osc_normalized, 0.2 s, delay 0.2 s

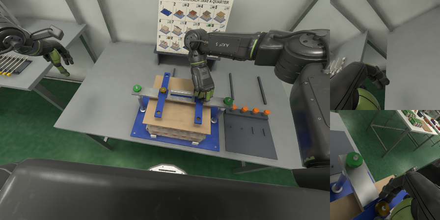R 453 -116 952, 0 0 -100, -88 -47 0, 33, tips 15 23 124, 24 71 125, 6 71 126, -10 40 66, -21 39 59. L 456 437 1055, 0 0 -100, -94 -34 0, 51, tips 15 -14 124, 24 -80 125, 6 -80 125, -10 -40 66, -21 -39 60. Base. Camera 90 9 1413, 50 5 -86, 10 -99 0

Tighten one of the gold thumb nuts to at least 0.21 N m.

[0.000, 0.000, 0.000, 0.000, 0.000, 0.000, 0.31, 0.000, 0.000, 0.000, 0.000, 0.000, 0.000, 0.000, 0.000, 0.000, 0.000, 0.000, 0.000, 0.000, 0.000, 0.000, 0.000, 0.000, 0.000, 0.000, 0.000, 0.000, -0.06, 0.000, 0.000, 0.000, 0.000, 0.000, 0.000, 0.000, 0.000, 0.000, 0.000, 0.000, 0.000, 0.000, 0.000, 0.000, 0.000, 0.000, 0.000]
